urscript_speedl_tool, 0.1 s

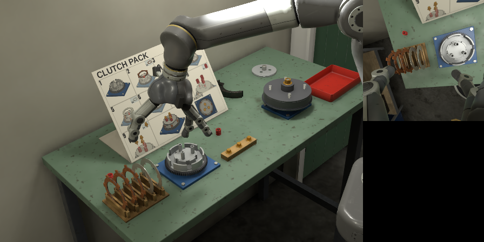R -106 712 1033, -27 96 0, 88 25 40, 128, tips 0 -77 176, 30 125 157, 0 74 178, -30 125 157. Base. Camera 897, -4 55 84, 100 7 0

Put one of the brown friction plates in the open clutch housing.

speedl(in_tool([-0.021, -0.062, 0.085, 0.20, -0.57, 1.23]), a=5)
rq_move(56)
set_thumb([0.000, 0.019, 0.009])
set_index([0.000, -0.031, 0.031])
set_middle([0.000, -0.091, 0.008])
set_ring([0.000, -0.031, 0.031])
set_base([0.000, 0.000, 0.00])
